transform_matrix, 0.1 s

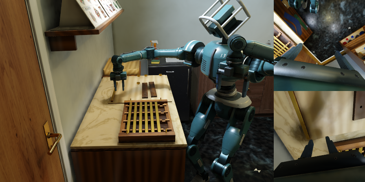R 494 -490 100, 0 1 -100, -77 64 0, 42. L 410 281 300, -1 0 -100, 0 100 0, 110. Base. Camera 1290 758 708, -56 -73 -39, -78 62 -4
right matrix: -0.637 -0.771 0.001 0.494 -0.771 0.637 0.006 -0.490 -0.005 0.003 -1.000 0.100; gripper: 0.042
left matrix: -1.000 0.001 -0.005 0.410 0.001 1.000 0.002 0.281 0.005 0.002 -1.000 0.300; gripper: 0.110
base: 0.000 0.000 0.000

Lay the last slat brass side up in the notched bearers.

right matrix: -0.638 -0.770 0.002 0.495 -0.770 0.638 0.001 -0.541 -0.002 -0.001 -1.000 0.100
